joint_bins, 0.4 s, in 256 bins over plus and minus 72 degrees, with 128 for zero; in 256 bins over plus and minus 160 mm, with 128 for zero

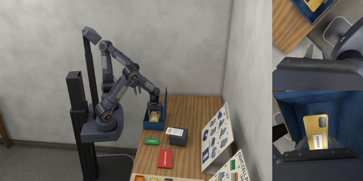R joints -29 44 -4 102 -22 45 -35, 429 -29 52, 0 0 -100, 98 -22 0, 72. L joints -79 2 -53 127 -21 58 -22, 307 141 181, 9 0 -100, -86 -51 -7, 30. Torso joints 477. Base. Camera 298 -1678 1127, 0 89 -45, 100 -3 -6

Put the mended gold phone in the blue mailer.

129 135 127 129 126 120 129 194 128 128 128 128 128 128 128 69 128 128 128 128
